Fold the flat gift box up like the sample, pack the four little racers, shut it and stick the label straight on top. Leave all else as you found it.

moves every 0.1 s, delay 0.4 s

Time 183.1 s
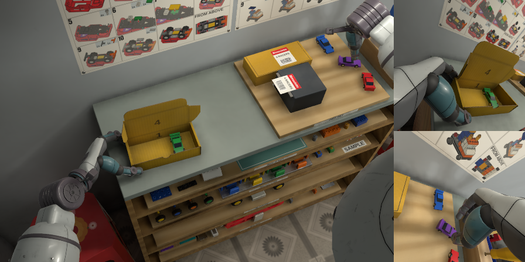C556 R627746493525597496516500599038t521529653i530588655m506587654e676704376 L454760401577556531535503407088t522496653i530388654m506387654e421731246

Lt500488500i499506500m501505499
Lt500487501i499507501
Lm500506500
R501506500 Lt500490500i500505500m500505500
R504517501500501500500 Lt500490500
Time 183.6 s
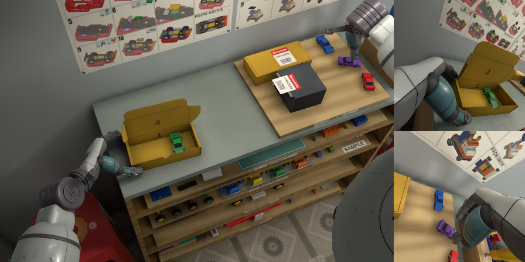C556 R627746493526597496516500599038t521529653i530588655m506587654e676704376 L454760401577556531535504407088t522496653i529388655m506387654e421731246

R504525501 Lt500488500i500506500
R503523501 Lt500489501
R501519501 Lt500491501i500504501m500504500
R500517500 Lt500492501
R500514500
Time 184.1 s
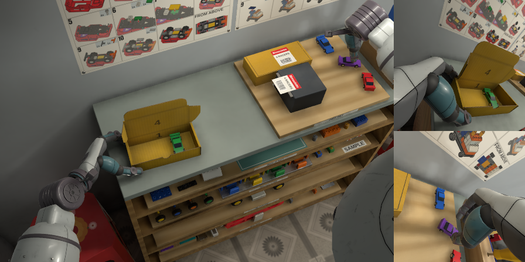C556 R628750493525597495516500599038t521529653i530588655m506587654e676705376 L454760401577556531535503407088t522497653i529388654m506387654e421731246

R500507500 Lt500489500i500506500
Lt500485500i500508500m500506499
Lt500484500i500508500
Lt500486500
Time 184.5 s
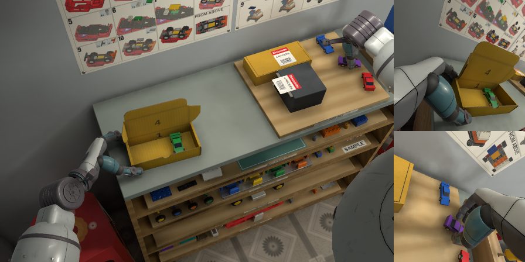C556 R628759494526597496516500599038t521529653i530587655m506587654e675709375 L454760401577556531535503407089t522497654i529388655m506387654e421731246

Rt500503500i500497500m500497500 Lt500488500i500506500m500505500
Rt500507500i500494500m500494500 Lt500490500i500505500
Rt500510500i500490500m500491500 Lt500491500i500504500m500504500
Rt500510500i500488500m500490500 Lt500492500i500503500
Rt500502499i500497499m500500499 Lt500493500m500503500
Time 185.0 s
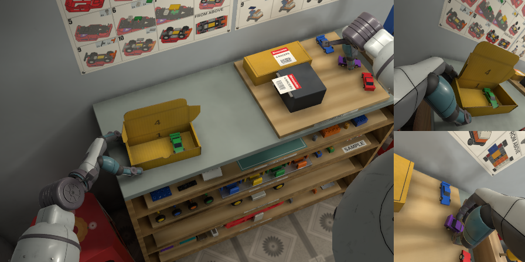C556 R628759494525597496516500599037t521529653i530587655m506587654e675709374 L454760401577556531535503407088t522496653i529388655m506388654e421731246

R500504499t500504498i500498498m500501499 Lt500495500i500502500
Rt501509497i500495498m500498499 Li500501500m500502500
Rt501511498i500492499m500495500 Lt500496500
R500499499i500491499 Lt500497500
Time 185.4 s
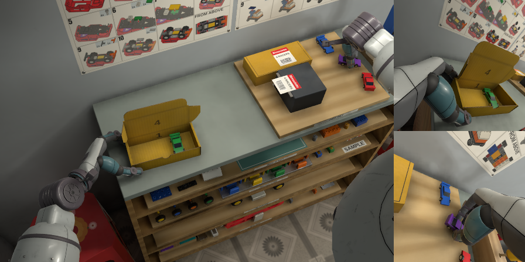C556 R628758494525597496516499599025t521535654i529581656m506579655e675709374 L454760401577556531535504407089t522497653i529388654m506388654e421731246

R500490499t501511498i500490498 Lt500497501i500500501
R500477500t501512497m500496499 Lt500497501
R500463500e505485506 Lm500502500
R500464500e505485506 Lt500494500i500503500
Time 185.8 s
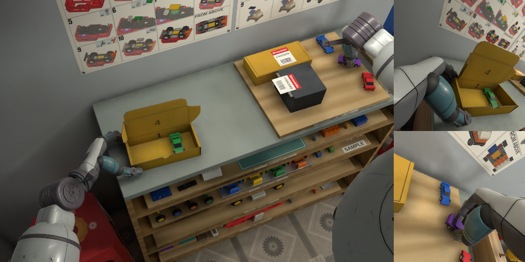C556 R628758494526597496516500599024t521536653i529581655m506579654e675709374 L454760401577556531535504407090t522497653i529387654m506387654e421731246

R501480500t501513497 Lt500490500i500505500m500504500
R500495500t501512498 Lt500485500i500508500m500506500
Rt501512497 Lt500486501
Lt500489501i500505500m500505500
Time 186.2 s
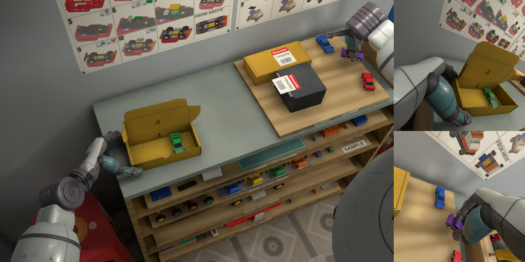C556 R628746494526597496516500599023t521536653i529581655m506579655e676705376 L454760401577556531535503407090t522497653i529387655m506387654e420732246

R492496496500497500500 Lt500492501i500503500m500504500
R477490487500490500500 Lt500493500
R462485478500483500500
R453483471500479500500t501513497 Lt500492500
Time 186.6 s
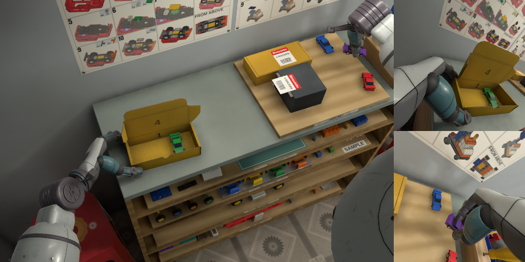C556 R628745494525597495516500599023t521536654i529581655m506579655e676704377 L454760401577556531535503407088t522496653i529388655m506388654e420732246

R448484468500478500500t501514496i500490497m500496498e506498496
R446487466500478500500t501516496i500489497m500495498e503498498 Lt500493501i500502501m500503500
R446490466500479500500i500488497e499500500 Lt500494500i500502500
R446495465499479500500e496503501
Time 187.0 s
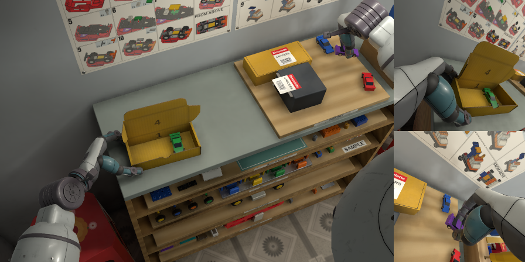C556 R615740486526597501496500600023t521536653i529581655m506579655e678704375 L454760401577556531535503407089t522497653i529388655m506388654e420732246

R447496464499480501500e494504502 Lt500492501i500504500m500504500
R447497463499480501500e491506503 Lt500492501
R447499463499481500500e488507505 Lt500493501i500502501m500503500
R446501464499481500500e485507507 Li500503500
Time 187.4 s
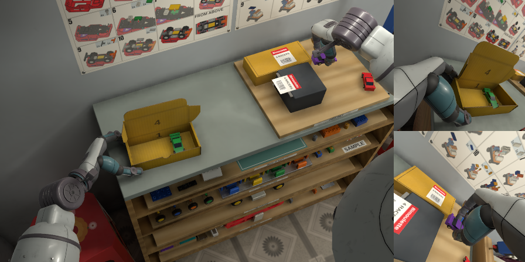C556 R595736474525596509469499595023t521537653i530581655m506579655e679704375 L454760401577556531535503407089t522497653i529388655m506387654e420731246

R446502464499481501500e484508507 Lt500491500i500504500m500504500
R447503464499481501500e482508507 Lt500488500i500506500m500505500
R447503464500481500500
R447504464500481500500 Lt500490501i500505501
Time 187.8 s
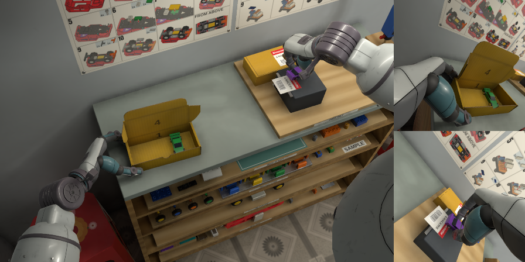C556 R573735458522596515444500583023t521537653i530581655m506579655e675706376 L454760401577556531535503407089t522497653i529387655m506387654e420731246

R446506464499481501500t501514497i500490497 Lt500492501i500504501m500504500
R446507466499481501500t501515496i500489497 Lt500493501i500503501
R446508467499480500500t501516495e471507509 Lt500492500i500504500
R446509468500480500500e469506510 Lt500487500i500507500m501506500
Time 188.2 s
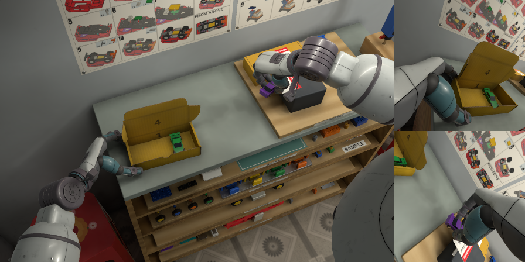C556 R549736441517596521421500562023t521537653i530581655m506579655e665711380 L454760401577556531535503407088t522496653i529388655m506387654e420731246

R446509470500479501500t501514496e467506510 Lt500484500i500509500
R445510471499479501500t501516496 Lt500486500i500508500
R444510474499479500500 Lt500488501i500506501
R443511476500478500500 Lt500490501i500505501m500505500
